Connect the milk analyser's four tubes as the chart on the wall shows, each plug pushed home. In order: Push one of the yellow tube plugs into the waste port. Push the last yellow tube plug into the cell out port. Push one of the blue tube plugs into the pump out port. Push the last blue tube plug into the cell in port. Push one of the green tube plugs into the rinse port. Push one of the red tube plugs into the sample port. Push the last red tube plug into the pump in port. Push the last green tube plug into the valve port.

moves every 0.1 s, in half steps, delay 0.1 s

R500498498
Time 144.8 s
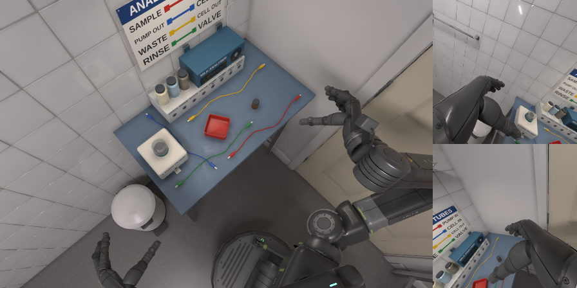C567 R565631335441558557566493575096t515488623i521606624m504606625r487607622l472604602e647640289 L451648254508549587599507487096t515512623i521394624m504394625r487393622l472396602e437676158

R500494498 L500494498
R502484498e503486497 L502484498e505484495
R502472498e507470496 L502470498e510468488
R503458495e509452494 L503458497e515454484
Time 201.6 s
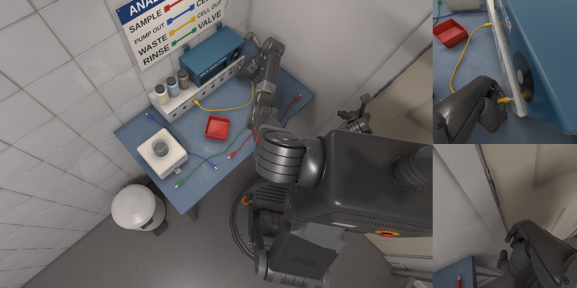C567 R628704371482570569598518508009t517530606i518564607m506544574r490540566l478539560e663707296 L532729444489578561563458566000t512459604i518439607m507455562r490457556l478459551e541688356

L479494509
L475494508
L478494513
L482494518
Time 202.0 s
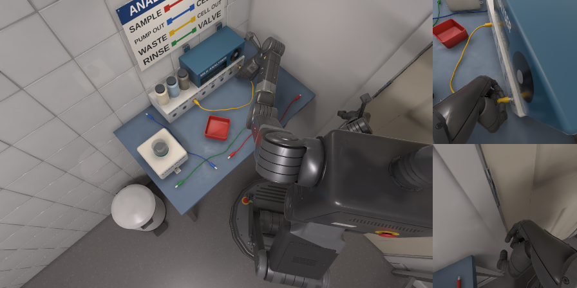C567 R628704371482570569598518508009t517530606i518564607m506544574r490540566l478539560e663707296 L532729444489578561563458566000t512459603i518439607m507455562r490457556l478459551e541688356

hold
hold
hold
hold
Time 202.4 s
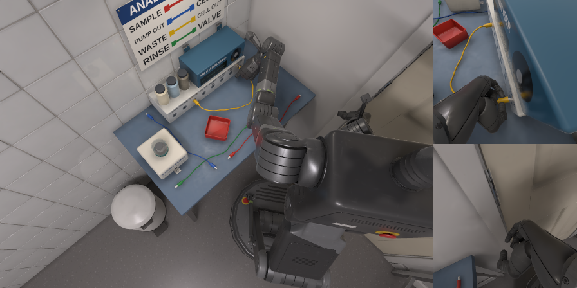C567 R628704371482570569598518508009t517530606i518564607m506544574r490540566l478539560e663707297 L532729444488578561562458566000t511458603i518438607m507455562r490457556l478459551e541687356

L488494521
L491494523
L483494514
L475494508
L481494515
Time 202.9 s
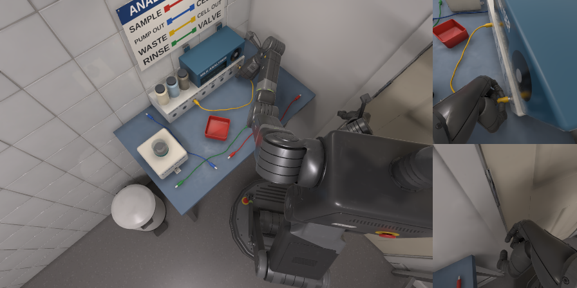C567 R627704371482570569598517508009t517530606i518564607m506544574r490540566l478539560e663707297 L532729444488578561562458566000t511458603i518438607m507455562r490457556l478459551e541687357

L490494521
L485494516
L475494508
L476494512
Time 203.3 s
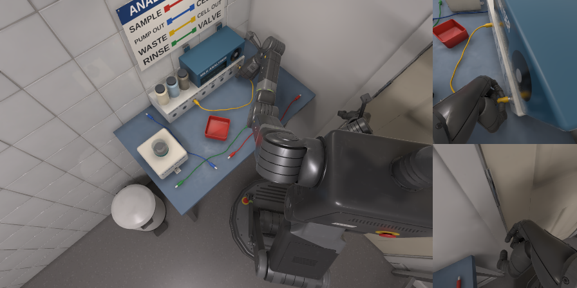C567 R628704371482570569598518508009t517530606i518564607m506544574r490540566l478539560e663707297 L532729444488579561562458566000t511458603i518438607m507455562r490457556l478459551e541687357

L479494517
L482494518
hold
hold
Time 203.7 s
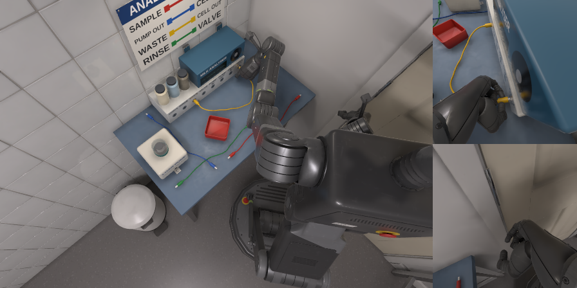C567 R628704371482570569598518508009t517530606i518564607m506544574r490540566l478539560e663707297 L532729444488579561562458566000t511458603i518438607m507455562r490457556l478459551e541687356

hold
L481488517497500497500
L483486516495500495500
L483494516503500503500
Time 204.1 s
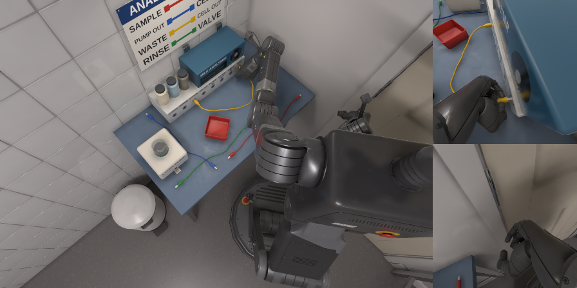C567 R628704371482570569598518508009t517530606i518564607m506544574r490540566l478539560e663707297 L532729444490580559562458567000t511458603i518438607m507455562r490457556l478459551e541687357

L483502516513500511500
L483496514507500505500
L483486514494502493500
L483494514498502498500
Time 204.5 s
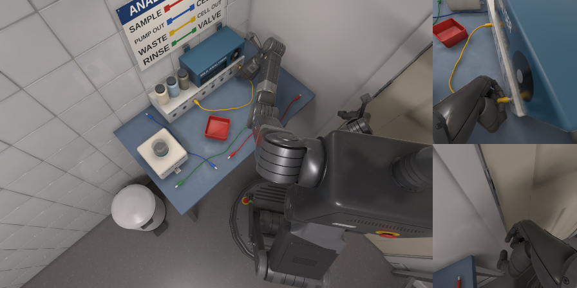C567 R628704371482570569598518508009t517530606i518564607m506544574r490540566l478539560e663707297 L532729444488578561562458566000t511458603i518438607m507455562r490457556l478459551e541687356

L483502514510500508500
L483500516510500508500
L481494517500500500500
hold
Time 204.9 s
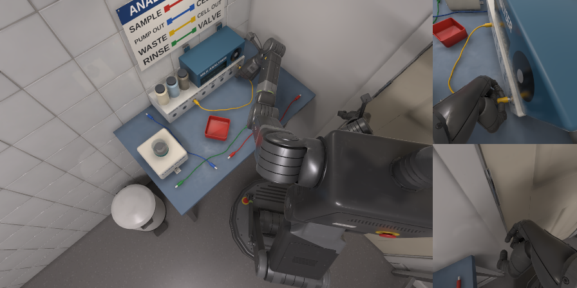C567 R628704371482570569598518508009t517530606i518564607m506544574r490540566l478539560e663707297 L532729444487577562563458565000t511458603i518438606m507455562r490457556l478459551e541687356

hold
L481494517502502500500
hold
hold
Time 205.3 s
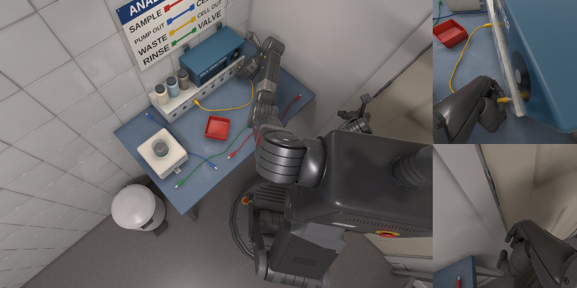C567 R628704371482570569598518508009t517530606i518564607m506544574r490540566l478539560e663707297 L532729444488578561562458566000t511458603i518438606m507455562r490457556l478459551e541687357

L486494521
L489494523
L483494514
L475494508
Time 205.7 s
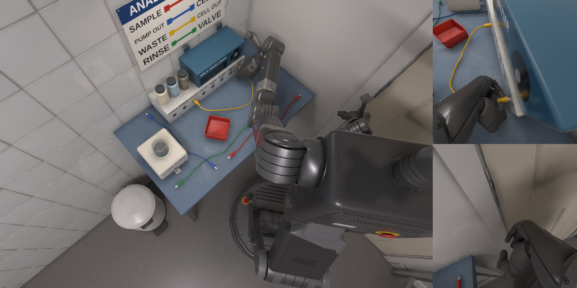C567 R627704371482570569598517508009t517530606i518564607m506544574r490540566l478539560e663707297 L532729444488579561562458566000t511458603i518438606m507455562r490457556l478459551e542686357

L481494515
L488494521
L483494516
L475494510
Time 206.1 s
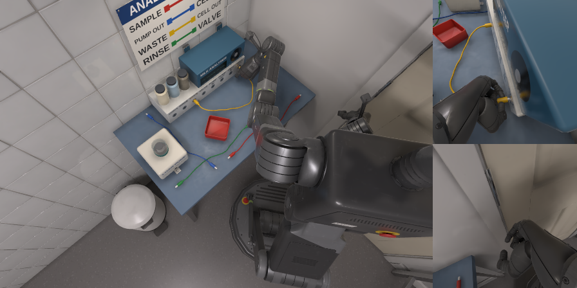C567 R628704371482570569598518508009t517530606i518564607m506544574r490540566l478539560e663707297 L532729444488579561562458566000t511458603i518438606m507455562r490457556l478459551e541687357

L481494515
L490494521
L483494516
L475494508
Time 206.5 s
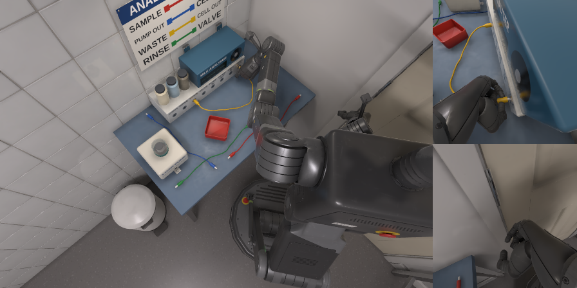C567 R628704371482570569598518508009t517530606i518564607m506544574r490540566l478539560e663707297 L532729444488579561562458566000t511458603i518438606m507455562r490457556l478459551e541687357

L476494512
L480494519
hold
hold
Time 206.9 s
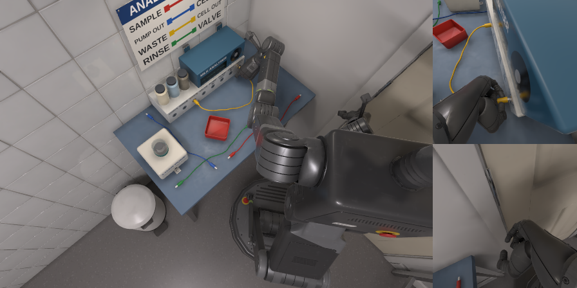C567 R628704371482570569598518508009t517530606i518564607m506544574r490540566l478539560e663707297 L532729444488579561562458566000t511458603i518438606m507455562r490457556l478459551e541687356

hold
hold
L486494521
L489494523
L481494517
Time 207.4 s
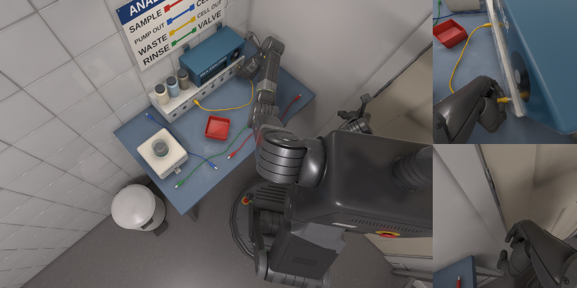C567 R628704371482570569598518508009t517530606i518564607m506544574r490540566l478539560e663707297 L532729444488579561562458566000t511458603i518438606m507455562r490457556l478459551e542687357

L474492510e480502500
L481492515
L489494523
L483494516
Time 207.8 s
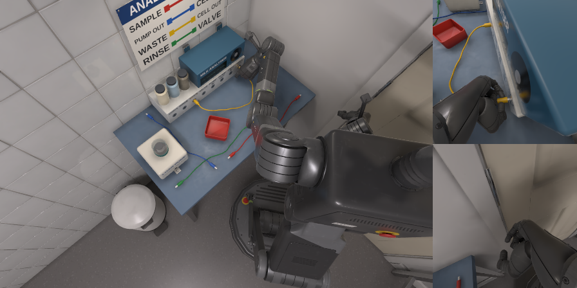C567 R628704371482570569598518508009t517530606i518564607m506544574r490540566l478539560e663707297 L532729444488578561562458566000t510458603i518438606m507455562r490457556l478459551e540687356

L475492510
L481492515
L489494523
L483494516
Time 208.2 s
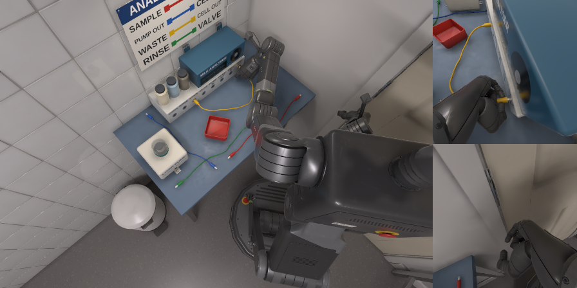C567 R628704371482570569598518508009t517530606i518564607m506544574r490540566l478539560e663707297 L532729444488578561562458566000t510458603i518438606m507455562r490457556l478459551e541687357

L473492508
L474492512t511476481
L480494519
hold
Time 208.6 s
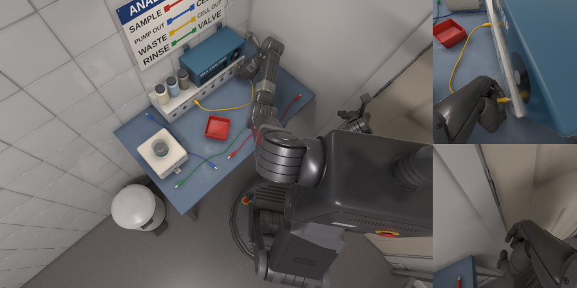C567 R628704371482570569598518508009t517530606i518564607m506544574r490540566l478539560e663707297 L532729444489578561563458566000t510458603i518438606m507455562r490457556l478459551e540687356

hold
hold
hold
L484488518497500497500
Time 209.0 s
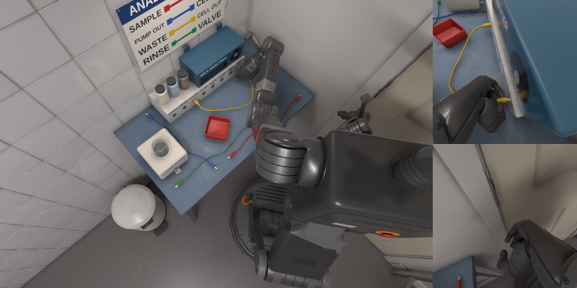C567 R628704371482570569598518508009t517530606i518564607m506544574r490540566l478539560e663707297 L531729445488578561562458566000t509458602i518438606m507455562r490457556l478459551e541687357

L484484518495500495500
L485494518503502503500
L485502516513502511500
L485494516507502505500
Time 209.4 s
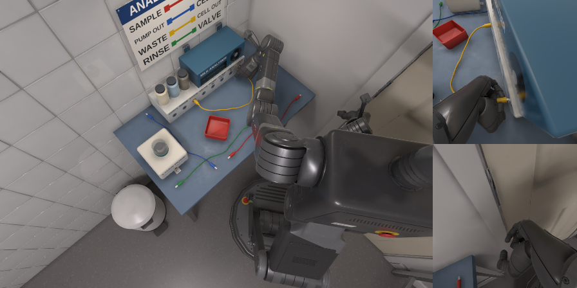C567 R627704371482570569598517508009t517530606i518564607m506544574r490540566l478539560e663707297 L531729445488579560562458567000t509457602i518438606m507455562r490457556l478459551e541686358

L485486516494500493500
L485492516498500498500
L485500516510502508500
L485494516505502503500
